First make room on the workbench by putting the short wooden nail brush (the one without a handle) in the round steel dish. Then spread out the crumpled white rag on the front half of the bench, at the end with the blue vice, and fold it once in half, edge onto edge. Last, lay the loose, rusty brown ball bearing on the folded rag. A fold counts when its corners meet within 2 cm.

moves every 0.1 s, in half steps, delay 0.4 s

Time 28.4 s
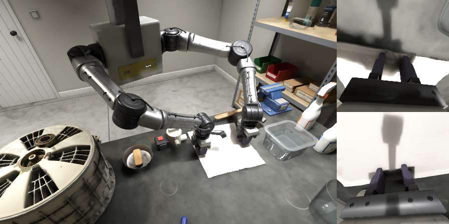C538 R530674387500600500522500402039e459593369 L588675400500600500522500402037e588584469

hold
hold
R500502500500500500490 L500502500500500500490
R500502500500500500490 L500504500500500500490
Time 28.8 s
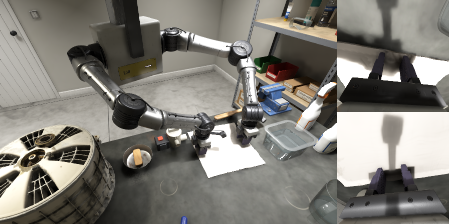C538 R530674387500600500522500402037e459593369 L588675400500600500522500402037e588584469

R500502500500500500490 L500504500500500500490
hold
L500504500500500500496
hold
L500504502500500500497
R498502500500500500490
hold
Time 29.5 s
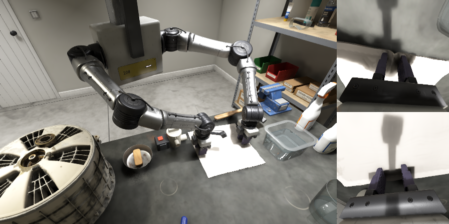C538 R530674387500600500522500402038e459593369 L588675400500600500522500402027e588584469

hold
hold
hold
R498504500500500500490 L498504502500500500490
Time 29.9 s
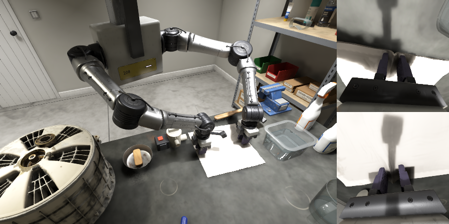C538 R530674387500600500522500402028e459593369 L588675400500600500522500402023e588584469

R498504500500500500490
R498502502500500500495
hold
hold
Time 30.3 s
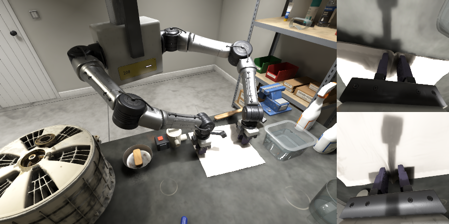C538 R530674387500600500522500402021e459593369 L588675400500600500522500402023e588584469

L498504502502500500497
hold
hold
hold
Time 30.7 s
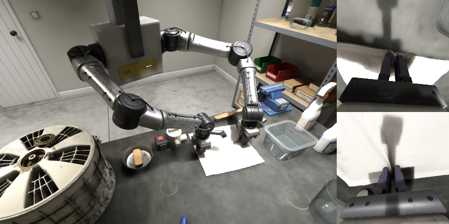C538 R530674387500600500522500402012e459593369 L588675400500600500522500402014e588584469

R498504500500500500494 L498504502500500500494
R498504500500500500494 L498504502500500500494
R498502500500500500494
R498502502500500502495
hold
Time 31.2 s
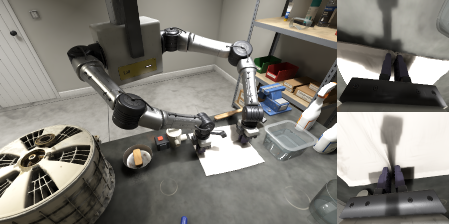C538 R530674387500600500522500402012e459593369 L588675400500600500522500402012e588584469

L500504502500500500490
hold
R498502500500500500490
hold
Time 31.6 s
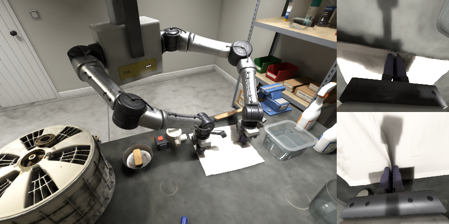C538 R531674387500600500522500402006e459593369 L588675400500600500522500402005e588584469

hold
hold
hold
hold
